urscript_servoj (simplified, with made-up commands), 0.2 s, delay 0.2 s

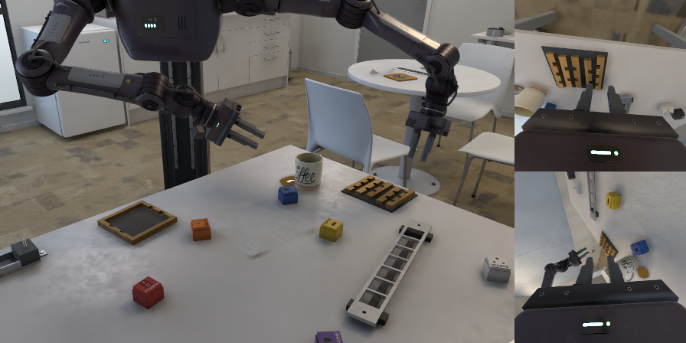R joints 54 15 -92 100 -20 -12 -24, 333 253 217, 2 88 -47, -20 -46 -87, 26. L joints -50 83 17 44 -63 40 -1, 226 718 131, 25 -25 -94, 72 70 0, 28. Torso joints 801. Base. Camera 1435 242 640, -91 1 -42, 1 100 1
right: servoj([0.9378, 0.2684, -1.6037, 1.7499, -0.3477, -0.2169, -0.4186])
right: rq_move(195)
left: servoj([-0.8658, 1.4466, 0.2924, 0.7633, -1.0909, 0.6987, -0.0210])
left: rq_move(191)
set_torso([0.801])
set_base([0.000, 0.000, 0.0000])

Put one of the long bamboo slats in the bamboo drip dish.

right: servoj([0.9498, 0.2733, -1.5929, 1.7683, -0.3633, -0.2253, -0.4006])
left: servoj([-0.8715, 1.4363, 0.3608, 0.7513, -1.1560, 0.6584, -0.0684])
set_torso([0.757])
set_base([0.000, 0.000, 0.0001])
